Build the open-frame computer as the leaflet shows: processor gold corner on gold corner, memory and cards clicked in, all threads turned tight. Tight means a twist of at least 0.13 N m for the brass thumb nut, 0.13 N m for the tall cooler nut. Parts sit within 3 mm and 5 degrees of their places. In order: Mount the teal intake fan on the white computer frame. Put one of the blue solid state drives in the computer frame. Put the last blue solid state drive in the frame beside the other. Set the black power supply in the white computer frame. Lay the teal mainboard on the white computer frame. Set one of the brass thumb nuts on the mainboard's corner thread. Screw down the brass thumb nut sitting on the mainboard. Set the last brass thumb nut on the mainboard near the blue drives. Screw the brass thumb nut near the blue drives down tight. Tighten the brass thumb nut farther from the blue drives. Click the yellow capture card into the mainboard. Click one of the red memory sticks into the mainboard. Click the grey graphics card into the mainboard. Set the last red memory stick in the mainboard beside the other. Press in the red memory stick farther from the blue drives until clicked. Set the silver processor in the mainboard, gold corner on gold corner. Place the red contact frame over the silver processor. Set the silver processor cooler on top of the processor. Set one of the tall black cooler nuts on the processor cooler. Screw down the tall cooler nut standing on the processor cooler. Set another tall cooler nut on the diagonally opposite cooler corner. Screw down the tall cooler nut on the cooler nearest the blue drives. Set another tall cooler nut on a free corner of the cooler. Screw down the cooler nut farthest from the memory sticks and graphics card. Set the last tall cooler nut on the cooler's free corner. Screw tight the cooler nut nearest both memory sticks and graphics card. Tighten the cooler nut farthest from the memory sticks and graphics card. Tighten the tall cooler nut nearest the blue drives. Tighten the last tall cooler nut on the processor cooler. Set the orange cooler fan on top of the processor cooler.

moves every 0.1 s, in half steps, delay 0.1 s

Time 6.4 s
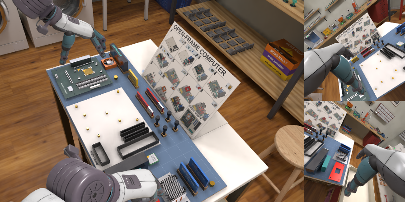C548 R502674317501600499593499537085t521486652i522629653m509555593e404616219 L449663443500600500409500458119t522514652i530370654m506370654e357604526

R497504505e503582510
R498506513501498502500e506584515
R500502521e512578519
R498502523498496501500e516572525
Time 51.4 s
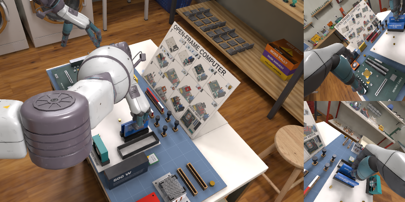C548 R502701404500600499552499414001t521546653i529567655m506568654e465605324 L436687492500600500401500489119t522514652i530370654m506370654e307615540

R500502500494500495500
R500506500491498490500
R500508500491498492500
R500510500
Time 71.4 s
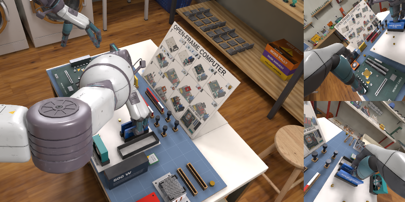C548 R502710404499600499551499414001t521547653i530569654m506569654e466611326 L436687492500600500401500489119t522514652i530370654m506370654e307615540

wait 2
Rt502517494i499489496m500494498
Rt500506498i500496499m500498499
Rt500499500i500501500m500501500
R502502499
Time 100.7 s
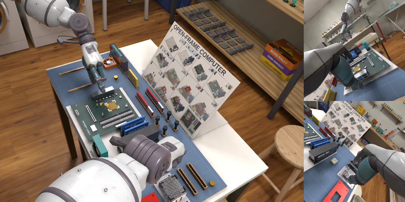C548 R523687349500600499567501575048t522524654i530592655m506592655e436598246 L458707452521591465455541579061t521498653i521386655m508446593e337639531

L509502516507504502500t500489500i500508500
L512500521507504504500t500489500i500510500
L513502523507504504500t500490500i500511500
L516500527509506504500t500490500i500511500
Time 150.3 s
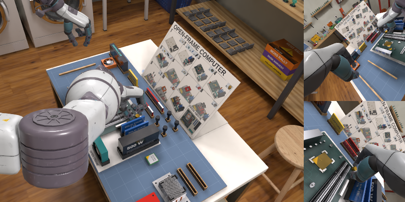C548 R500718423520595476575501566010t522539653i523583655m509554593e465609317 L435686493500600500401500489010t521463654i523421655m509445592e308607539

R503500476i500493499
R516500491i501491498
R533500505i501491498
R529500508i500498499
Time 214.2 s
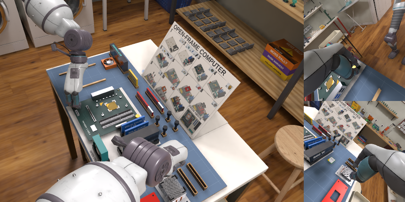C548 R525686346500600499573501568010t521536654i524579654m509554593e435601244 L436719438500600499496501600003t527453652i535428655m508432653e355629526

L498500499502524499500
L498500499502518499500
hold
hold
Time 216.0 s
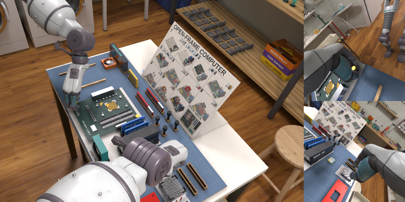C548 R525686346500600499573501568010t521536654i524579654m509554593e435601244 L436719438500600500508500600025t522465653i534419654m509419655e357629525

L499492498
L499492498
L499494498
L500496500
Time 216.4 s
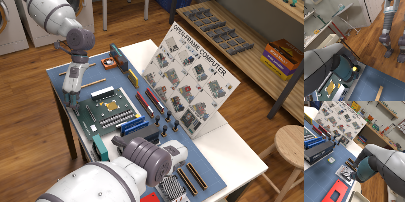C548 R525686346500600499573501568010t521536654i524579654m509554593e435601244 L436717437500600500508500600025t522465653i534419654m509420655e357629525

hold
hold
hold
L500486500e506486498
L500472500
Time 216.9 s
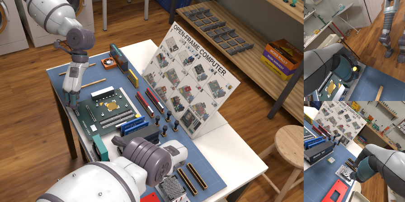C548 R525686346500600499573501568010t521536654i524579655m509554593e435601244 L436716437500600500508500600025t522465653i534419654m509420655e357628525

L507450504500494500500
L514442511500484500500
L530446525500466500500e479466514
L544466537500450500500e475468516
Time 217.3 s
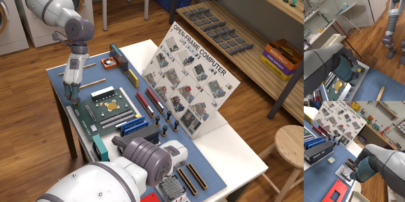C548 R525686346500600499573501568010t521536654i524579654m509554593e435601244 L439705440500600501495499600025t522465653i534419654m509420655e354622527

L557482544499438498500e477476513
L559490545499434498500e477474513
L562490549499432498500e484468509
L562490547499432498500e491462505
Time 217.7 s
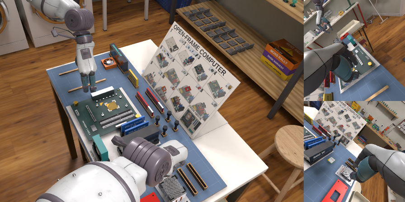C548 R525686346500600499573501568010t521536654i524579654m509554593e435601244 L450703448499600501456499590025t522465653i534420654m509420655e351617529

L562490547499432498500e500458500
L562490547499432498500
L561490545501434498500e509478495
L559490543501436498500e509502495
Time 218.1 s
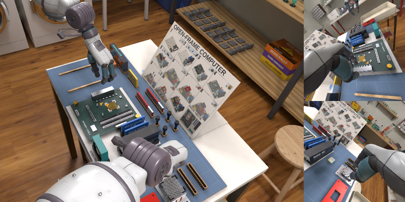C548 R525686346500600499573501568010t521536654i524579655m509554593e435601244 L464700460499600500415499553025t522465653i534420654m509420655e351608529

L559494545501434498500e513512494
L562492547501432498500e522508489
L562492547501432498500e531508485
L563490544501432498500e539508478
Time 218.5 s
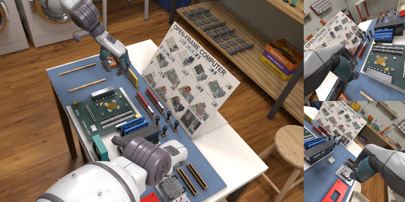C548 R525686346500600499573501568010t521536654i524579654m509554593e435601244 L477698470499600499400499506025t522465653i534420654m509420655e356610527

L561492545504432499500e545508474
L560492543504434499500e551506468
L551502537504444499500e549510469
L540508530504456499500e540510474
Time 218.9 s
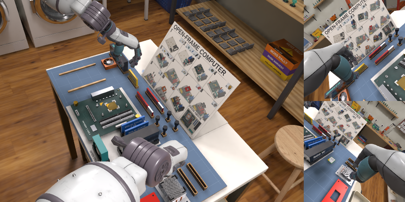C548 R525686346500600499573501568010t521536654i524579654m509554593e435601244 L488697478499600499406499465025t522465653i534420654m509420655e363611523

L524536518502472499500e531522478
L511556509502486499500e519530486
L503556503e512528490
L500544500e507522494
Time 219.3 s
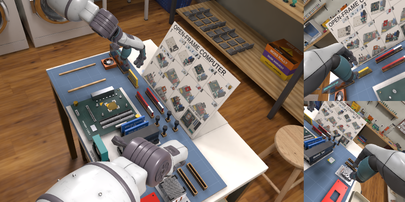C548 R525686346500600499573501568010t521536654i524579655m509554593e435601244 L492706482499600499414499449025t522465653i534420654m509420655e370617518

L501520498
hold
L498500501
hold
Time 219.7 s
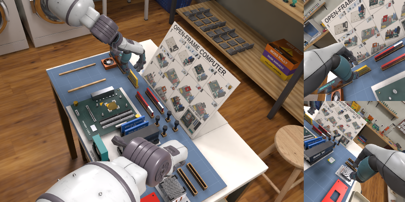C548 R525686346500600499573501568010t521536654i524579655m509554593e435601244 L492709482499600500414499449025t522465653i534420654m509420655e371618517

hold
hold
L498514501502500499500
L496528501
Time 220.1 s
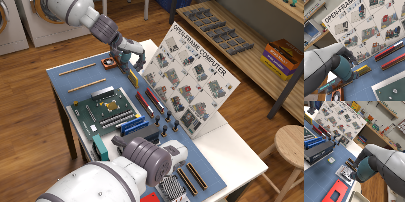C548 R525686346500600499573501568010t521536654i524579655m509554593e435600244 L492709482500600500414500449025t522465653i534420654m509420655e371619517

L496538501
L501534502
L502520499
hold
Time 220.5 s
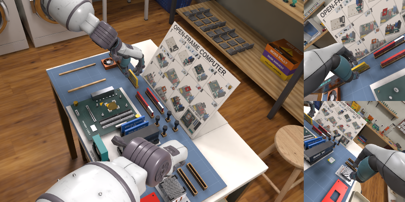C548 R525686346500600499573501568010t521536654i524579654m509554593e435601244 L492716482499600501414500449025t522465653i534420654m509420655e371623517

L500500500
hold
hold
hold
Lt500498500i500503500m500504500
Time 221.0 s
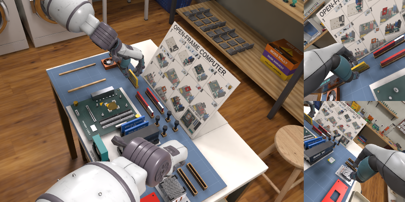C548 R525686346500600499573501568010t521536654i524579654m509554593e435601244 L492716482500600501414500449025t522465653i534420654m509420655e371623517

Lt500496500i500504500m500505500
Li500504500m500505500
Lt499496500i500504500m500506500
Lt499497500i500504500m500505500
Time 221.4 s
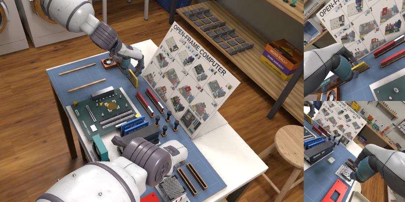C548 R525686346500600499573501568010t521536654i524579654m509554593e435601244 L492716482500600501414500449017t522461653i534423654m509425655e371623517

Lt500497500i500504500m500506499
Lt500496500i500505500m500506499
Li500505500m500505500
Lt500501500i499505500m500499500
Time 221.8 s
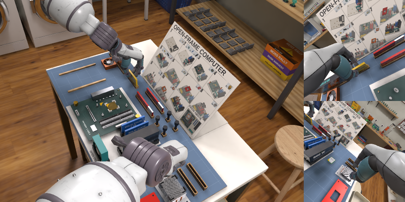C548 R525686346500600499573501568010t521536654i524579655m509554593e435601244 L492716482500600501414500449007t521458653i534430655m509432655e371623517

Li499505500m500499500
Lt500499500i500501500m500501500
Lt501484496i499505498m499508497
Lt503470489i498511495m498515493
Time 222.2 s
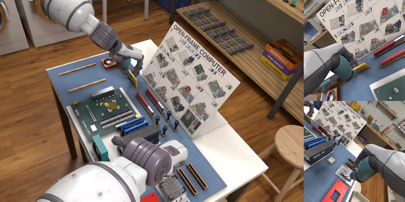C548 R525686346500600499573501568010t521536654i524579655m509554593e435601244 L492716482500600501414500449005t521457653i534432655m509432655e371623517

Lt505462483i496517492m498518490
Lt505465484
Lt505465484i496518492m499519490
hold
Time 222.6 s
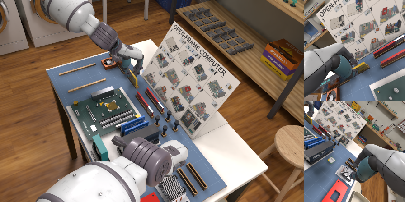C548 R525686346500600499573501568010t521536654i524579654m509554593e435601244 L492716482500600501414500449002t521454652i533432654m508432654e371623517

hold
hold
L499486498e504486499
L499472498
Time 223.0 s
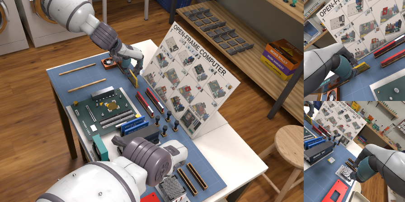C548 R525686346500600499573501568010t521536654i524579654m509554593e435601244 L492716482500600501414500449002t522455653i535433654m510433655e371622517

L493448492
L480436483
L462438463e482464516
L441460440e483472513
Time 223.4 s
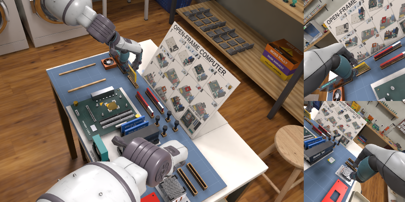C548 R525686346500600499573501568010t521536654i524579655m509554593e435601244 L488704478500600501414501449002t522455653i535433654m510433655e368616519

L423478421e484484511
L413484409e484490511
L407490404e495494504
L405490403e500496500
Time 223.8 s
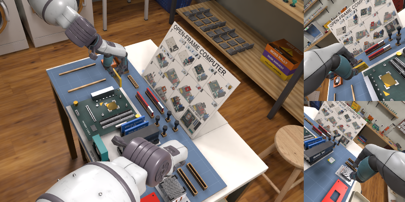C548 R525686346500600499573501568010t521536654i524579654m509554593e435601244 L473700462501600501414501449002t522455653i535433654m510433655e365614521

L407488402e507496496
L407490402e518496489
L410492406e521500488
L416492412e529504479
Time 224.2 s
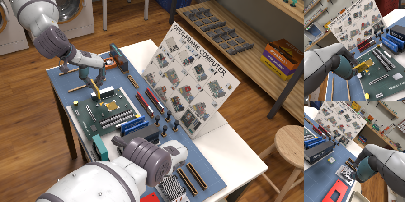C548 R525686346500600499573501568010t521536654i524579654m509554593e435601244 L452697439501600501414501449002t522455652i535433654m510433655e368613520

L429500427e529508479
L446512445e527512479
L470536467e520524484
L487556485e513536488
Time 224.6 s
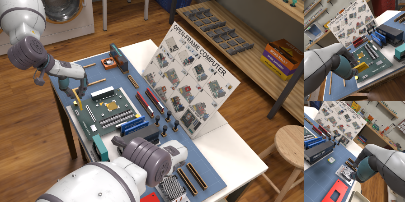C548 R525686346500600499573501568010t521536654i524579655m509554593e435601244 L440699427501600501414501449002t522454652i535433654m510433655e373616516

L497556497e507534494
L500538500e501522498
L500518500e499510498
hold
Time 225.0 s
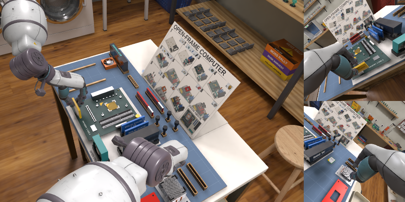C548 R525686346500600499573501568010t521536654i524579655m509554593e435600244 L440708427500600501414500449002t522454652i535433654m510433655e374621515

hold
hold
hold
hold
L500502500
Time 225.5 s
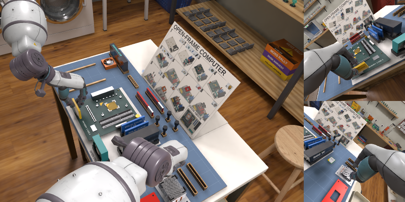C548 R525686346500600499573501568010t521536654i524579655m509554593e435600244 L440708426500600501414500449002t522454652i535433654m510433655e374621515

L502506501502500499500
L502508501t504466485i495517492m497520489
L502510499502500499500
L500512500
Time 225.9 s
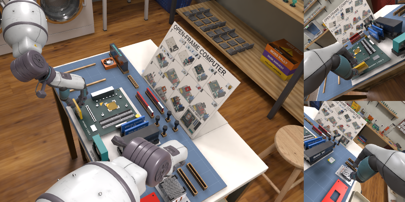C548 R525686346500600499573501568010t521536654i524579654m509554593e435600244 L440709427500600501414501449001t521455652i533432654m508433655e374622515

L500512500
L498512501
L498512501
hold
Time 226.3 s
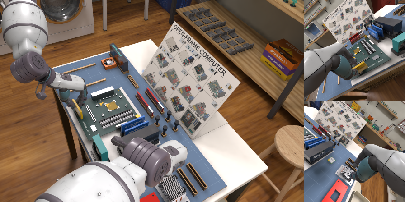C548 R524686346500600499573501568010t521536654i524579654m509554593e435600244 L440709426501600502414502449001t521454652i532432654m506434654e374623514

hold
L498506501
L498498501
L501492502
L501486502
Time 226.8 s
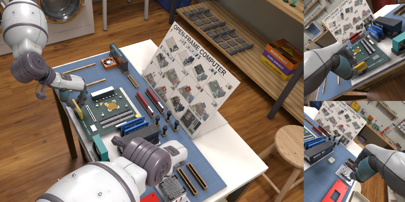C548 R525686346500600499573501568010t521536654i524579655m509554593e435600244 L440709426500600502414501449001t521454652i532432654m506434654e374623514

L500488500t504466485i497519492
Le504490499
hold
hold
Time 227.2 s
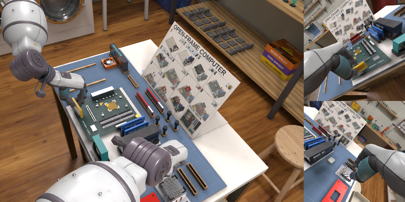C548 R525686346500600499573501568010t521536654i524579655m509554593e435601244 L440707427500600502414501449001t521454652i532432655m506434654e374621515

L500498500
hold
hold
hold
L500498500499504498500
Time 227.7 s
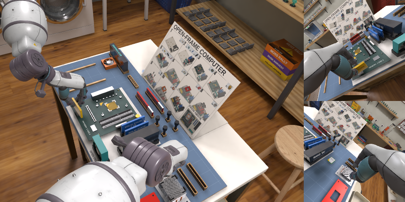C548 R525686346500600499573501568010t521536654i524579655m509554593e435601244 L440707427500600502414501449001t521454652i532432655m506434654e375621514

L499498498499508496500t503466485i497520491m501518489
L498496499497512497500
L498498499497512497500
hold
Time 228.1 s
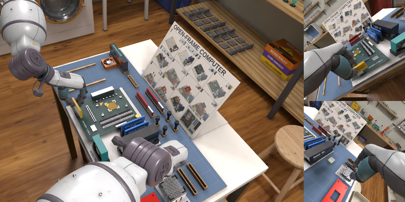C548 R525686346500600499573501568010t521536654i524579654m509554593e435601244 L440707426502600501411503455001t521454652i530432655m508434654e372620517

L499500498
hold
hold
Lt502467485i499520491m499518490
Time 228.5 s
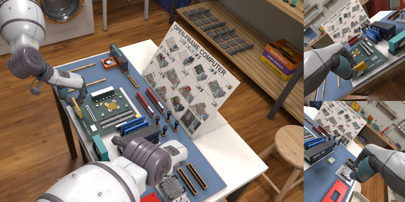C548 R525686346500600499573501568010t521536654i524579655m509554593e435601244 L440707426503600500410503456001t521454652i530432655m508434654e372621517

hold
hold
L500502500
L501506502
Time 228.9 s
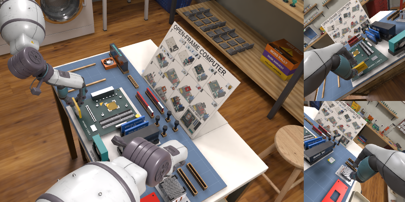C548 R525686346500600499573501568010t521536654i524579654m509554593e435601244 L440707426503600500410503456001t520455652i532432655m505434654e372621517

L501510502499502498500
L500510500
L500510500
L500510500
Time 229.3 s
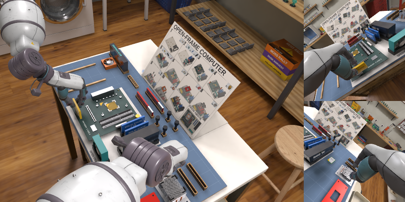C548 R525686346500600499573501568010t521536654i524579655m509554593e435601244 L440708426504600500410504457001t520455652i532432655m505434654e371622517

L500510500t501467485m502519489
L500508500
L500508500
Lm498518490
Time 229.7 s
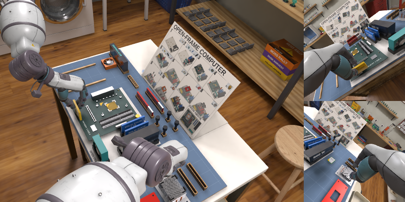C548 R525686346500600499573501568010t521536654i524579655m509554593e435601244 L440710426504600500410504457001t521455652i532432654m509434654e371623517

hold
hold
L500506500
L500510500e502498499
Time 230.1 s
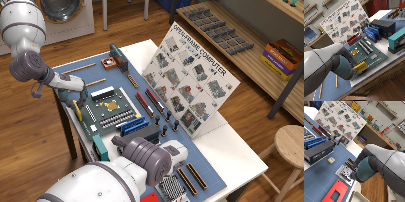C548 R525686346500600499573501568010t521536654i524579655m509554593e435601244 L440710426504600500410504457001t521455652i532432654m511434654e371624517

L500512500
L500514500
L500516500
L500514500
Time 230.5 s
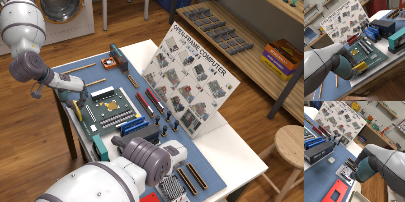C548 R524686346500600499573501568010t521536654i524579654m509554593e435601244 L440711426504600500410504457001t521455652i532432654m511434654e371623517

L500508500
L500504500
L500500500
L500496500
hold
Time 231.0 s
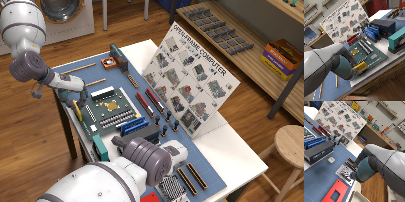C548 R525686346500600499573501568010t521536654i524579655m509554593e435601244 L440711426504600500410504457001t521455652i532432654m511434654e371623517

hold
hold
L500496500
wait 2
L500498500t500483494i499509496m497509495
L500500500t500499500i500500501m500501500
Lt500501500i500499500m500499500
hold
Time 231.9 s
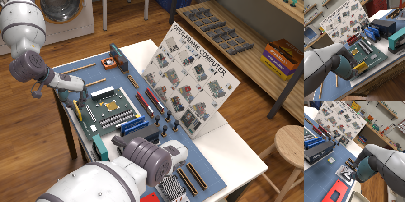C548 R525686346500600499573501568010t521536654i524579655m509554593e435601244 L440710426504600500410504457005t521457653i533431655m511432655e371623517

Lt500500499i500499499m500499499
Lt500500499
Lt500504500i499495500m501495500
Lt500508500i500492500m501488499
Lm498490500
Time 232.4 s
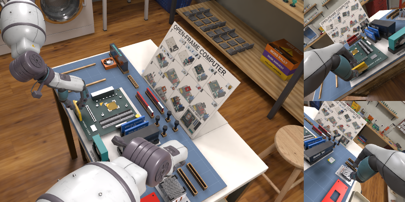C548 R525686346500600499573501568010t521536654i524579655m509554593e435601244 L440711426504600500410504457011t521460653i532428654m512429654e371623517

Lt500503500i501496500m499495500
Lt500500501i501497500m498499501
L500488500t500498500
L502472499t500498500
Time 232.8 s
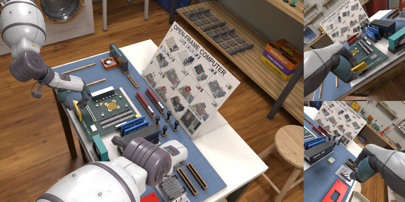C548 R525686346500600499573501568010t521536654i524579655m509554593e435601244 L440711426504600500410504457023t521465653i533422654m511421654e371623517

L513452502t500499500m499500500e499466504
L528442509e501456502
L561452517e507462496
L591476526501498502500e516480489
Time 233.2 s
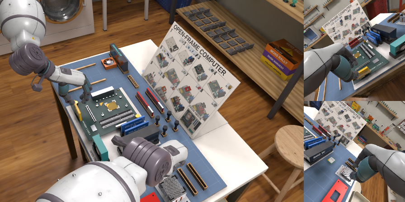C548 R525686346500600499573501568010t521536654i524579654m509554593e435601244 L443702427504600500410504457022t521463653i533421654m509421655e371617517

L616494533501496502500e527490479
L630500537501494502500e534494473
L634502538e539498468
L633502536500496500500e541500463
